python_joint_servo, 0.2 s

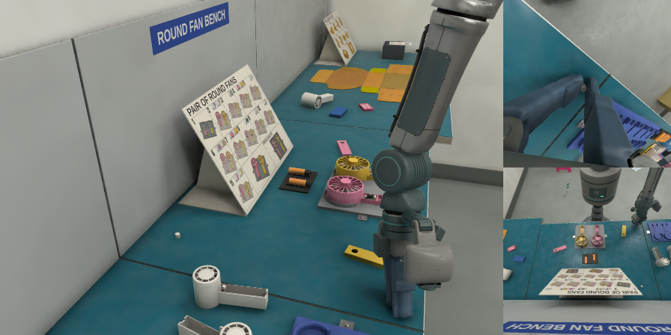R joints -36 55 111 64 23 -55, 376 364 11, -18 31 -93, -47 81 36, 9. Torso joints 256. Base. Camera 323 978 594, 43 -77 -46, -88 -47 -3
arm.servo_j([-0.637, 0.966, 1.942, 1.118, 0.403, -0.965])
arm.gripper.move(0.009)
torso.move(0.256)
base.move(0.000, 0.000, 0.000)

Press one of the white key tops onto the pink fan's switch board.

arm.servo_j([-0.636, 0.973, 1.941, 1.140, 0.404, -0.988])
arm.gripper.move(0.008)
